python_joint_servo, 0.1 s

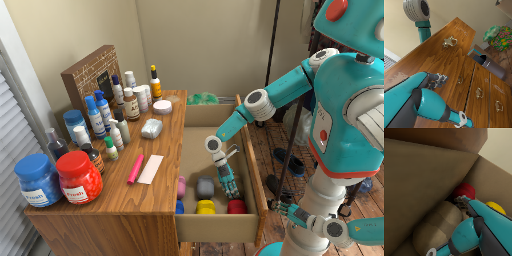R joints 60 6 -96 29 -57 70 102, 299 -22 30, -42 -8 -90, -9 99 -5, 63, tips 13 -25 69, 14 87 70, 3 80 78, -9 88 68, -20 78 60. L joints -39 27 -12 103 -58 27 58, 156 94 19, 34 -37 -86, -59 63 -50, 63, tips 10 8 81, 14 -69 82, 3 -70 83, -8 -70 80, -19 -69 68. Torso joints 400. Camera 400 563 699, 5 -81 -58, -100 -3 -5
right.servo_j([1.040, 0.098, -1.668, 0.513, -0.989, 1.217, 1.774])
right.gripper.move(0.063)
right.move_thumb(0.013, -0.025, 0.069)
right.move_index(0.014, 0.087, 0.070)
right.move_middle(0.003, 0.080, 0.078)
right.move_ring(-0.009, 0.088, 0.068)
right.move_little(-0.020, 0.078, 0.060)
left.servo_j([-0.673, 0.478, -0.202, 1.790, -1.005, 0.468, 1.009])
left.gripper.move(0.063)
left.move_thumb(0.010, 0.008, 0.081)
left.move_index(0.014, -0.069, 0.082)
left.move_middle(0.003, -0.070, 0.083)
left.move_ring(-0.008, -0.070, 0.080)
left.move_little(-0.019, -0.069, 0.068)
torso.move(0.400)

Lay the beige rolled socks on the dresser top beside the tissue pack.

right.servo_j([1.036, 0.100, -1.669, 0.513, -0.990, 1.218, 1.772])
right.move_thumb(0.011, -0.002, 0.081)
right.move_index(0.013, 0.075, 0.077)
right.move_middle(0.002, 0.074, 0.078)
right.move_ring(-0.008, 0.085, 0.070)
right.move_little(-0.019, 0.077, 0.061)
left.servo_j([-0.673, 0.478, -0.203, 1.791, -1.005, 0.467, 1.010])
